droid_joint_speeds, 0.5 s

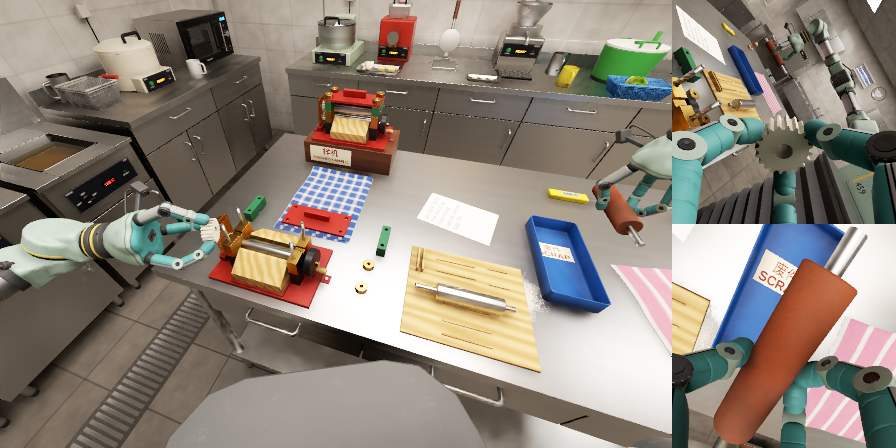R joints 120 67 -124 53 -114 113 -118, 450 -660 198, -1 1 -100, -44 -90 0, 25, tips 0 -33 147, 6 13 140, -5 13 140. L joints 49 63 -55 101 -35 68 -109, 448 164 240, 0 -100 1, 0 1 100, 33, tips 0 25 145, 22 -12 146, -21 -12 146. Torso joints 383. Base. Head -7 45. Camera 106 -20 571, 70 -8 -71, -12 -99 -1

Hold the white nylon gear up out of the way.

[-0.02, 0.00, 0.00, -0.05, 0.02, -0.01, -0.04, 0.93, 0.000, 0.000, 0.000, 0.000, 0.000, 0.000, 0.000, 0.000, 0.000, 0.01, 0.00, -0.01, 0.03, 0.00, -0.04, 0.04, 0.87, 0.000, 0.000, 0.000, 0.000, 0.000, 0.000, 0.000, 0.000, 0.000, 0.000, -0.001, -0.006, 0.008, 0.00, 0.00]
